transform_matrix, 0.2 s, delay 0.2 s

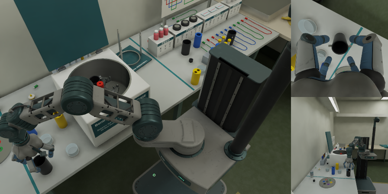R 580 -374 116, 0 0 -100, 92 -40 0, 85, tips 0 -52 157, 52 0 157, 0 51 157, -52 0 158. Base. Camera 494 269 1053, -40 -50 -77, -77 64 -1
matrix: 0.399 0.917 0.003 0.580 0.917 -0.399 -0.003 -0.374 -0.002 0.004 -1.000 0.116; gripper: 0.085; thumb: 0.000 -0.052 0.157; index: 0.052 0.000 0.157; middle: 0.000 0.051 0.157; ring: -0.052 0.000 0.158
base: 0.000 0.000 0.000

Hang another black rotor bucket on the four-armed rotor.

matrix: 0.399 0.917 0.003 0.582 0.917 -0.399 -0.003 -0.375 -0.002 0.004 -1.000 0.109; gripper: 0.071; thumb: 0.000 -0.045 0.158; index: 0.044 0.000 0.157; middle: 0.000 0.043 0.157; ring: -0.044 0.000 0.158
